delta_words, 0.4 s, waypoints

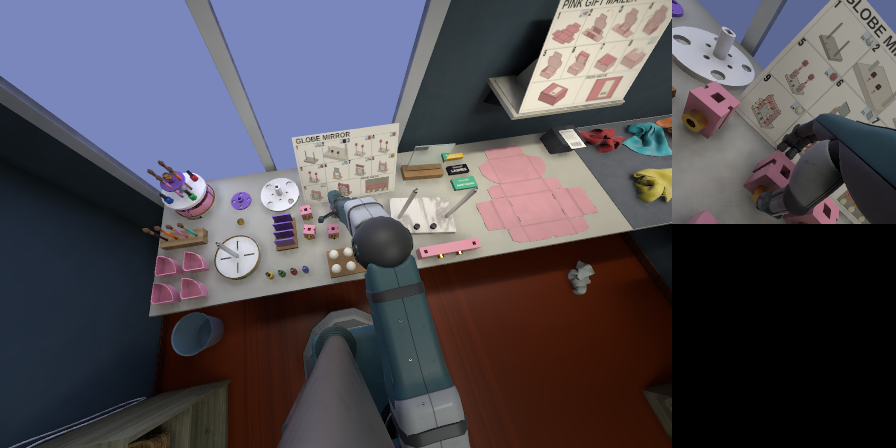R -7 856 436, 0 100 0, -21 0 98, 58, tips 15 10 125, 24 83 126, 6 83 126. Base. Head 80 67. Camera 913, 0 92 39, 100 0 0

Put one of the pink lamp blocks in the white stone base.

R right 0 close 11t500506500i500496500m500495500 E500500
